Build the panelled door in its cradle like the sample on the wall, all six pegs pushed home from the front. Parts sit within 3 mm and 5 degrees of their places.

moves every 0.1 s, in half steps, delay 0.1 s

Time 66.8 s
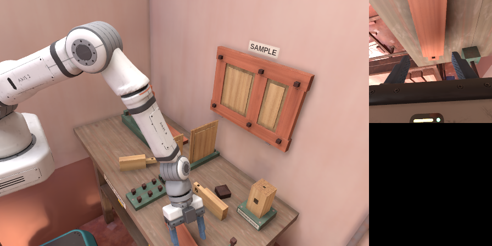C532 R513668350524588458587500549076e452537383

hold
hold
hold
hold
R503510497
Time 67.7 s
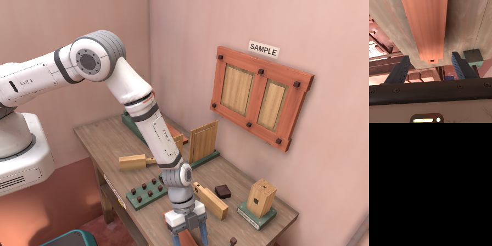C532 R515672348524587458587500550076e454542382

R510526486
R504512493
hold
hold
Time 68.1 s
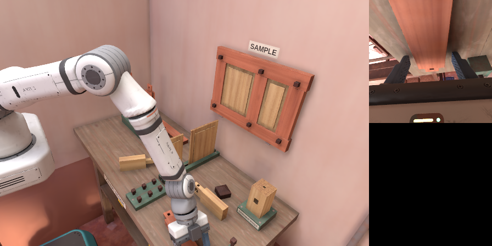C532 R517679345524587458587500550076e456549380

R500500500500500500460
R500500500500500500460
R500500500500500500460
R500498500500500500460
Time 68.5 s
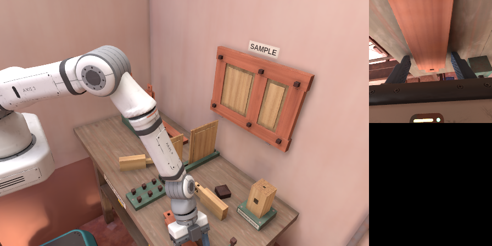C532 R517679345524587458587500550069e456549379

R500500500500500500460
R500500500500500500460
R500500500500500500490
R500500500500500500490
R500500500500500500490
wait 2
